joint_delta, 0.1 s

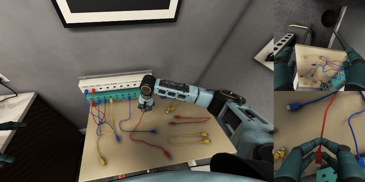R joints 57 36 -75 101 63 -90 -5, 442 -120 879, 0 -1 -100, 40 92 -1, 0, tips 19 -2 131, 19 7 132, -19 11 130, -19 -14 130. L joints 95 114 -95 120 103 -86 -165, 303 440 1021, 5 -26 -96, 99 16 1, 112, tips 18 66 131, 19 -66 131, -19 -66 131, -19 66 131. Torso joints 754. Base. Camera 128 -12 1449, 63 -11 -77, -17 -99 0

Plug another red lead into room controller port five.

R520391479449483485477501t500528480i500459467m500463473r500537475 L500500500500500500499500t500500500i500500500m500500500r500500499 B500500500
